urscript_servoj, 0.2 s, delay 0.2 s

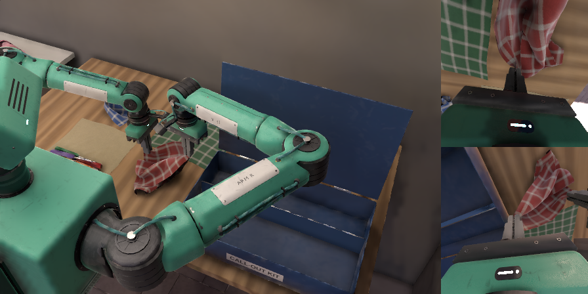R joints 96 34 -94 111 -86 87 -94, 522 -103 165, 1 1 -100, 17 99 1, 2. L joints 91 29 -101 104 89 -75 -15, 549 67 79, 1 -7 -100, -100 -1 -1, 2. Torso joints 598. Base. Camera -251 -568 1041, 65 30 -69, 43 -90 1
servoj([1.6767, 0.6003, -1.6419, 1.9405, -1.5020, 1.5202, -1.6344]) # right
rq_move(251) # right
servoj([1.5839, 0.5116, -1.7594, 1.8157, 1.5456, -1.3168, -0.2599]) # left
rq_move(249) # left
set_torso([0.598])
set_base([0.000, 0.000, 0.0000])

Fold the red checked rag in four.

servoj([1.7286, 0.6148, -1.6114, 2.0038, -1.4397, 1.5552, -1.5847]) # right
rq_move(255) # right
servoj([1.7004, 0.5502, -1.7642, 1.8978, 1.6290, -1.4030, -0.2316]) # left
rq_move(255) # left
set_torso([0.597])
set_base([0.000, 0.000, 0.0001])
